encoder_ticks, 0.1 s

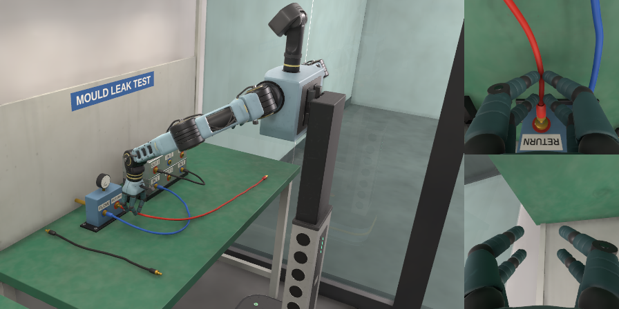R joints 82 91 -114 124 26 -49 -12, 457 -419 207, 60 -22 -77, 28 96 -6, 44, tips 19 -30 131, 19 30 131, -19 30 131, -19 -30 131. L joints 61 56 -94 72 81 -55 -71, 496 386 62, 7 0 -100, 2 100 0, 2, tips 19 9 132, 19 -10 132, -19 -10 133, -19 10 133. Torso joints 903. Base. Camera -483 1637 948, 39 -84 -38, -90 -44 7
2986,3085,752,3454,2344,1488,1909,44,19,-30,131,19,30,131,-19,30,131,-19,-30,131,2746,2680,977,2868,2965,1426,1242,2,19,9,132,19,-10,132,-19,-10,133,-19,10,133,903,0,0,2048

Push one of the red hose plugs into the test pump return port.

2986,3083,752,3452,2345,1488,1909,44,19,-30,131,19,30,131,-19,31,131,-19,-31,131,2748,2653,984,2826,2976,1420,1222,0,19,-28,105,19,39,87,-19,37,87,-19,-38,87,903,0,0,2048
